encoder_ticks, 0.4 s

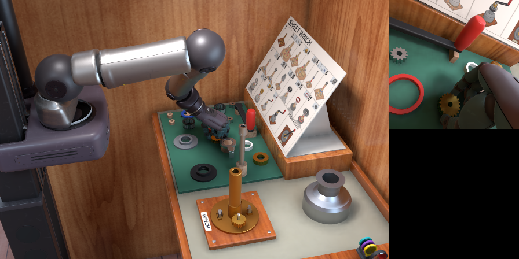R joints 8 82 48 107 47 -67 -39, 490 205 25, 4 10 -99, 94 -34 0, 19, tips 15 22 124, 16 69 126, 7 43 66, -9 40 58, -21 40 53. Torso joints 801. Base. Camera 206 -1041 954, 14 81 -57, 98 -19 -3
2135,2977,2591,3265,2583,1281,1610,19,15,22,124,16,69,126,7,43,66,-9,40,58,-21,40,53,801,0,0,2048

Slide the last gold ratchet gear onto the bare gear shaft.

2143,2950,2627,3277,2650,1236,1625,4,16,35,121,17,55,122,7,44,63,-10,42,56,-21,41,51,803,0,0,2048
